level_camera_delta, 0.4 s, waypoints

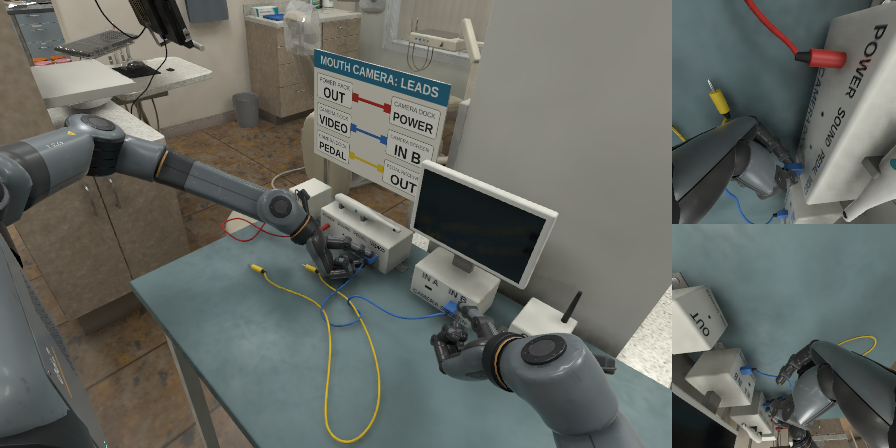R 204 464 399, -6 11 99, -31 94 -12, 10, tips 16 28 123, 25 66 125, 6 44 75, -13 40 66. L 82 546 627, 99 7 -7, 9 -98 16, 0, tips 20 -34 124, 24 -54 125, 6 -43 66, -13 -40 58. Base. Camera 586, 2 59 81, 100 -3 0

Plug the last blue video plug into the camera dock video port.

R502502501500500500500t500500500i500500500m500500500r500500500 L510496510502499505500t508471487i498528485m500500500r500500500 B500500500
